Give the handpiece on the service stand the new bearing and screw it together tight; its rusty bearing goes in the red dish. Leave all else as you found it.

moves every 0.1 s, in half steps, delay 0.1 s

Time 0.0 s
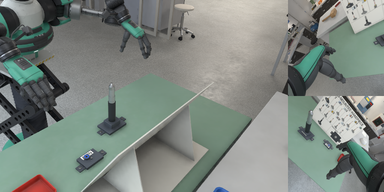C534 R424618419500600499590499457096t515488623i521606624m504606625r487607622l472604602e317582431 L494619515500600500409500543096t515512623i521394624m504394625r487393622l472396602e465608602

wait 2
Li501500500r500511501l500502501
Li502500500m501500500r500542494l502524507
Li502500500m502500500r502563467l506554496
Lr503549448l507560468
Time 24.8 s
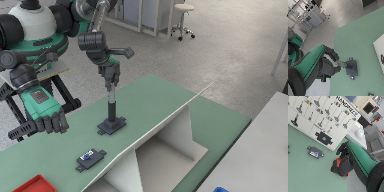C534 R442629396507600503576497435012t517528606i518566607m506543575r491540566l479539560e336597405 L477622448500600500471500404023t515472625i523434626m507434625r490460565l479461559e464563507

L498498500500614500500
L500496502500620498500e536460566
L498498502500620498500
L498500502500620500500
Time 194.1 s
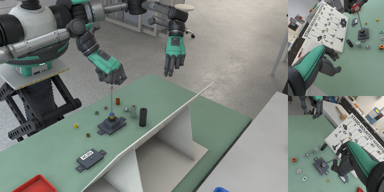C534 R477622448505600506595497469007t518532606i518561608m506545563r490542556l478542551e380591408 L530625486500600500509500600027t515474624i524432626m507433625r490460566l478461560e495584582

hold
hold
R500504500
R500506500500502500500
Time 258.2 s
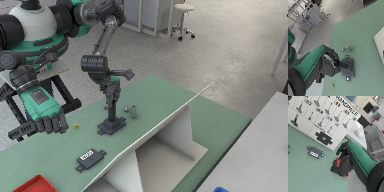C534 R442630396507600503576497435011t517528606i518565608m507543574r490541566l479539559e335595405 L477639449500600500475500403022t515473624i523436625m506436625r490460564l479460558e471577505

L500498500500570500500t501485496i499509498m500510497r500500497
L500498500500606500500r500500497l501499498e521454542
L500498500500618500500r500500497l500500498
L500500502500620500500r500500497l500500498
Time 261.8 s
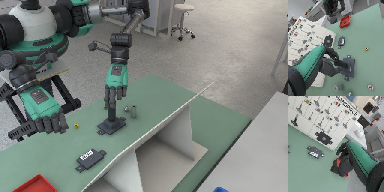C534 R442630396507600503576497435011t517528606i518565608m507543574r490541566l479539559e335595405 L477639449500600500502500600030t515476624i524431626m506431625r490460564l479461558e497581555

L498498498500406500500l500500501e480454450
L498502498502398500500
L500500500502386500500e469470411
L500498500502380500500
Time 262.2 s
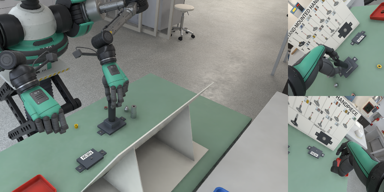C534 R442630396507600503576497435011t517528606i518565608m507543574r490541566l479539559e335595405 L477639448499600500429500570030t515476624i524431626m506431625r490460566l478461559e492571541

L500500500502378500500e455490397
L498502500502376500500
L498500500502376500500t500499500i500501500
L498498500502378502500t500499500i500506500m500504500e451522415
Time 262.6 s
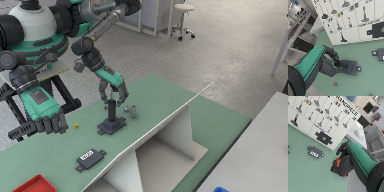C534 R442630396507600503576497435011t517528606i518565608m507543574r490541566l479539559e335595405 L477639448500600499401500488031t515476625i524431626m506431625r490460566l478461559e482572521

L496500502502378502500e444512426
L496500500502378502500i500506500m500504500e450518438
L496500500500380502500i500506500m500504500
L498500500500412502500i500501500m500504501e475524465
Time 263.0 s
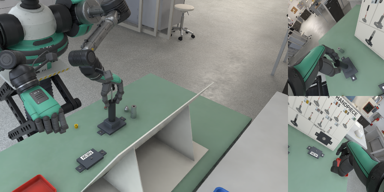C534 R442630396507600503576497435011t517528606i518565608m507543574r490541566l479539559e335595405 L477639449500600500448500415025t515475625i524437626m506435625r490460566l478461559e473577507

L500498500500460502500t500498500i499503499m500501500
L498498500500490500500t501491498i499505498m500503498r500500499l501500499
Lt501485496i498509497m500506496r500500497l501500497
Lt501485496m499507497
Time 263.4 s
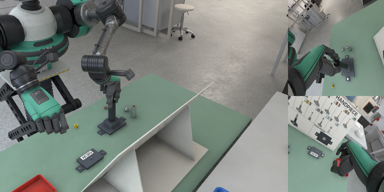C534 R442630396507600503576497435011t517528606i518565608m507543574r490541566l479539559e335595405 L477639449500600500475500403023t515474624i524438626m506435626r490460566l479461559e471577506

L498500500500532500500t501484496i498510497r500500497l501500497e511500509
L498500500500580500500r500500497e519476526
L498498500500612500500r500500497l500499498e521452542
L498498502500622500500t500485496r500500497l500500498
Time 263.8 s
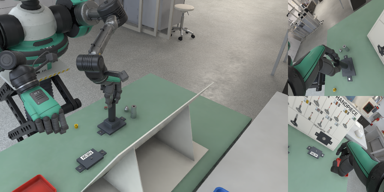C534 R442630396507600503576497435011t517528606i518565608m507543574r490541566l479539559e335595405 L477639448500600500442500419020t516472624i524438626m506436625r490460562l479461555e474573510

L498500502500624500500
L500500502500624500500r500499497l500499498
L498498502500624500500
L498498502500624498500e549488599
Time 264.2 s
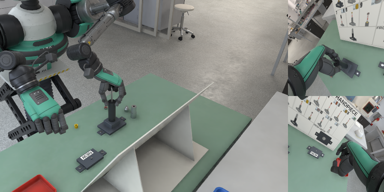C534 R442630396507600504576497435011t517528606i518565608m507543574r490541566l479539559e335595405 L477639448499600500401499483020t516473624i524438626m505437625r490460559l479460553e481567521

L500498502498624498500r500499498l500499499
L500498504498624500500e543514605
L500498504498618500500
L500498504498608498500t498485495r500498499
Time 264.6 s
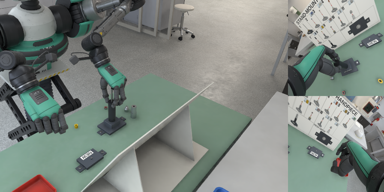C534 R442630396507600504576497435011t517528606i518565608m507543574r490541566l479539559e335595405 L477639448499600501425499566020t516473624i524438626m505437625r490459557l478459552e491568541

L502498504498600498500e521534558
L502498504496592499500
L502498504496586499500
L502498502498586498500e517566506
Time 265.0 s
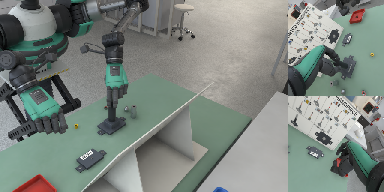C534 R442630396507600503576497435011t517528606i518565608m507543574r490541566l479539559e335595405 L476639448500600501497499600020t515472624i524438626m505436625r490457556l478458551e496577554

L502498500498592500500e517594490
L500500500498596500500e510598467
L500500500498606500500
L500500500498616498500
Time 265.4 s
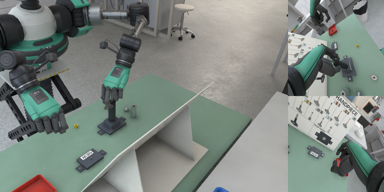C534 R442630396507600503576497435011t517528606i518565608m507543574r490541566l479539559e335595405 L476639449500600501560499580020t514472624i524438626m505436625r490457556l478458551e498594547

L500500500498622498500
L500500500500622500500t500486497i498509497m501506498e460500386
L500500498500622500500t500494499i499504499m500502499e447482382
L500500498500620498500t501500500i500499500m500499500
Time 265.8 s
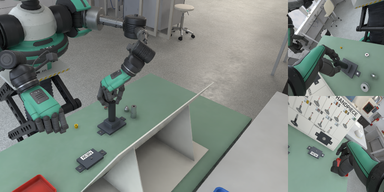C534 R442630396507600503576497435011t517528606i518565608m507543574r490541566l479539559e335595405 L477639449500600500600500505021t514473624i524439626m506436625r490457556l478458551e490596525

L500500498500554498500t500501500i500499500
L498500498500458500500i500499499m500498500e523502537
L500500502500398500500t498501499i500498500m500497500
L502498504500380502500t499501499i500498500m500497500e552500614
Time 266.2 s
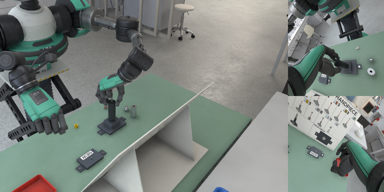C534 R442630395507600504576497435011t517528606i518565608m507543574r490541566l479539559e335595405 L476640448500600500599500483025t515476624i524436626m506435625r490457556l478458551e488596522

L500498502498378502500i500498500
L498498500498380500500i500498500r500501501l500500501e529478607
L498496500498388500500t500499500i500498500m500499500r500501502
L502496500498398500500t500499501i500497500r500501504l500501501e504446568
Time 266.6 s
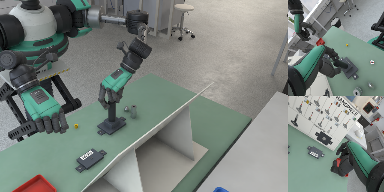C534 R442630396507600503576497435011t517528606i518565608m507543574r490541566l479539559e335595405 L476640449501600501576499565029t514476623i524434626m506432625r490457556l478458552e498594545

L504496501498406500500r500501503l501503503
L502496502498412502500r500502507l500501503
L498500500498414502500l500501503
L500498498500412500500l500500502e486448486
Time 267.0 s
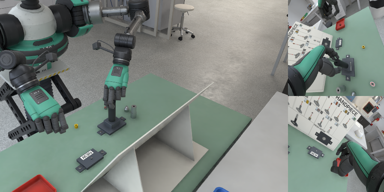C534 R442630396507600503576497435011t517528606i518565608m507543574r490541566l479539559e335595405 L477639449500600500506500600029t514476624i524431626m506431625r491460563l478460555e497581555

L500498498502408500500r500500502e481444464
L500500500502404500500l501500502
L500498500500394500500
L500500500500384500500e466472407
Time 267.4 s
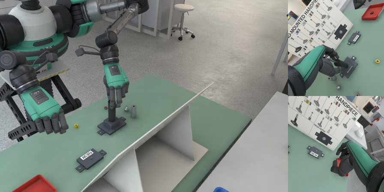C534 R442630396507600503576497435011t517528606i518565608m507543574r490541566l479539559e335595405 L477639449500600500441500581030t514475624i524431626m506431625r491460566l479461557e493572545

L500500498502378500500l500500502
L498500498504378500500e452492393
L496498500502378500500t501500500
L496498500502378500500i499503500m501501500
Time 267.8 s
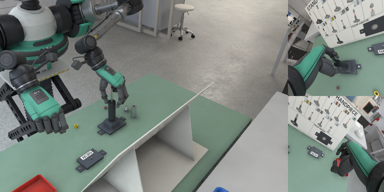C534 R442630396507600503576497435011t517528606i518565608m507543574r490541566l479539559e335595405 L477639448500600499402500517030t514476624i524431626m506431625r491460566l479461559e487570529

L496502502502378502500i499506500m501504500e451526417
Re500502500 L496502502502378502500i500506500e444512426
L498498500502378502500i500506500m500504500
L498498498500382502500i500506500m500504500e464532450
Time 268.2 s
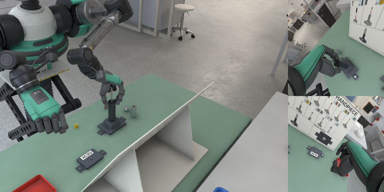C534 R442630396507600503576497435011t517528606i518565608m507543574r490541566l479539559e335595405 L477640449500600499425500434026t515476624i524436626m507434625r491460566l479461560e476573512

L498500500500420502500t500497500i500502499m500501500
L498498500500468500500t501491498i499505498m499503498r500500499l500500499
Lt501485496i498507497m499507497r500500497l501500497
Lt501484495i498508497m499508497
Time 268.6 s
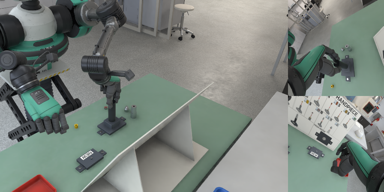C534 R442630396507600503576497435011t517528606i518565608m507543574r490541566l479539559e335595405 L477639449500600500474500403023t515474624i524438625m507435625r491460566l479461559e471578506

Lt501484496i498510497m500509497r500500497l501499497
L496500500500528500500r500500497
L496498500500562500500l500500498
L496498500500582500500t499485496r499500497l500500498
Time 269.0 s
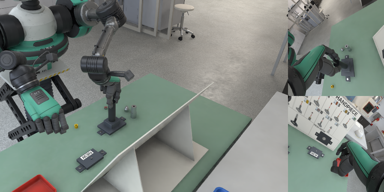C534 R442630396507600503576497435011t517528606i518565608m507543574r490541566l479539559e335595405 L477639448500600500462500407020t517472624i524438626m506436625r491460561l479460555e472576507

L498498500500586500500e516460534
L500498500500586500500t495485496m500506498r500499497l500499498
L498498500500586500500
L498498500500476500500e495510491
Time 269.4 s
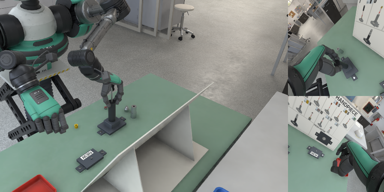C534 R442630396507600503576497435011t517528606i518565608m507543574r490541566l479539559e335595405 L477639448500600500421500439019t520472624i524439626m506437625r490460559l479460553e475570513

Lt491485496r499499499l500499498
L496500500
Lt496485495i499507497m499508496r500499499
hold
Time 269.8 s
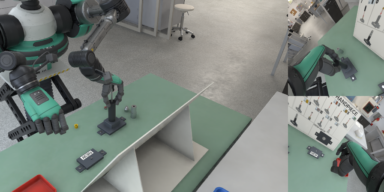C534 R442630395507600504576497435011t517528606i518565608m507543574r490541566l479539559e335595405 L478639448501600500428500430020t515472624i524440625m507435625r490459557l478458551e474572511

L495500507500498502500t498491497i499504498m500505498
L491500507500492502500t500498499i500501500m501500500
L489500507500486502500t499500500i500499501m501499501r499500500
L489500507500482502500t499501500i499499500m500498500
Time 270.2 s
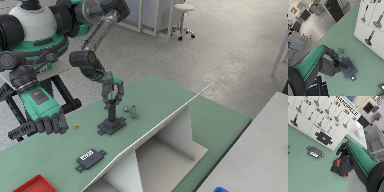C534 R442630396507600504576497435011t517528606i518565608m507543574r490541566l479539559e335595405 L477639448500600500431500427022t516473624i524438625m507435625r490458556l478458551e474572511

L493500505500480500500t499501500i499499499m500498500
L496500502502478500500t499502500i499499499m500497500
L498498500500478500500t499505500i499493499m500495500r500500502l500501502
Li499492500r500501504l501502505
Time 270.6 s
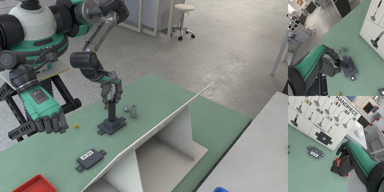C534 R442630396507600503576497435011t517528606i518565608m507543574r490541566l479539559e335595405 L476640449500600500444500417028t515476624i524435625m507432625r490458556l478458551e473574509

Lt500501500i500494500l500501504
Li500499500r500501506
Ll501502503
L502500500r500500504l501502503
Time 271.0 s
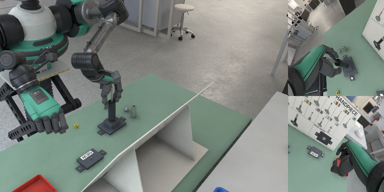C534 R442630396507600503576497435011t517528606i518565608m507543574r490541566l479539559e335595405 L476639449500600500446500416035t515478624i523428625m507429625r490460561l478460555e473575509

L504500498l501501503
L503500496500502500500t500496500i500503500m499504500r500500502l500499502
Lt500495500i500504500m499505500r500500501
L500500500500502500500m500505500
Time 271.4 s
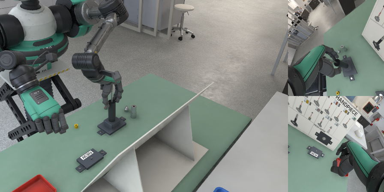C534 R442630396507600503576497435011t517528606i518565608m507543574r490541566l479539559e335595405 L477640449500600500446500416033t515477624i523429625m507430625r490460566l479461559e473575509

Lt500496500i501504500m500505500
Lt500496500i501504500m500505500
Lt500501500i500504500m500501500
Lt500499500i499500500m500501500
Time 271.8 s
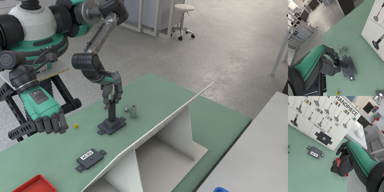C534 R442630396507600503576497435011t517528606i518565608m507543574r490541566l479539559e335595405 L477640449500600500445500416024t515474625i524435625m506435626r490460566l478461559e473575509

Lt501486496i499505498m500507497r500500499l501500499
L500498500500504500500t503470489i498512496m499514494r500500497l501500497
L500498500500514500500t505459480i498519493m499520490e499488504
L502498500500522500500t504461481r500500497l501500497e497478508
L502498502500524500500i497519493r500500497
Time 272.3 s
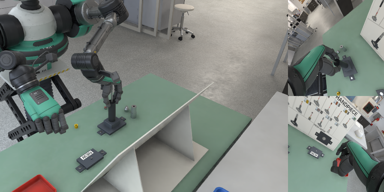C534 R442630396507600503576497435011t517528606i518565608m507543574r490541566l479539559e335595405 L477640448500600500441500419019t516470624i524435625m506437625r490460564l479461557e473574509

L502498502500524500500t503462482i496519493l500500498
L502498500500524500500r500500497l500500498
L504498500500522500500
L502498500498518500500t499462482r500499497l500499498
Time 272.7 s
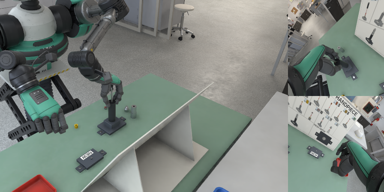C534 R442630396507600503576497435011t517528606i518565608m507543574r490541566l479539559e335595405 L476640449499600501428500430019t519470624i524435625m505438625r490460561l479461554e474571511

L504498500498512498500
L504498500500510500500
L504498500500508500500t496462481r500499498l500499499
L500500500500498500500
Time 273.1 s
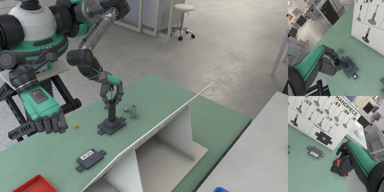C534 R442630396507600503576497435011t517528606i518565608m507543574r490541566l479539559e335595405 L476640449499600501422500438019t521470624i523435625m505438625r490459558l478460552e475570512

hold
Lt496462481r500499499l500499499
hold
hold
L502498500498494500500t498469487i498516494m500514493r500499500
